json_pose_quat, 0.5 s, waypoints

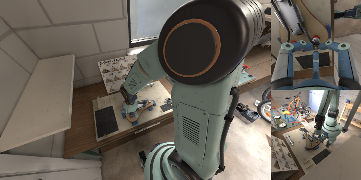R 317 106 108, 0 0 -100, -73 68 1, 18, tips 0 -17 133, 14 8 133, -14 9 133. Base. Head -22 51. Camera 43 182 709, 59 -23 -77, -37 -93 0
{"arm": {"position": [0.317, 0.106, 0.108], "rotation": [0.001, 0.401, -0.916, -0.003], "gripper": 0.018, "thumb": [0.000, -0.017, 0.133], "index": [0.014, 0.008, 0.133], "middle": [-0.014, 0.009, 0.133]}, "base": [0.000, 0.000, 0.000], "head": [-0.376, 0.886]}

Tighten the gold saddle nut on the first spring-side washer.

{"arm": {"rotation": [0.002, 0.615, -0.789, -0.003], "gripper": 0.007, "thumb": [0.000, -0.011, 0.133], "index": [0.009, 0.005, 0.133], "middle": [-0.009, 0.006, 0.133]}, "head": [-0.375, 0.886]}
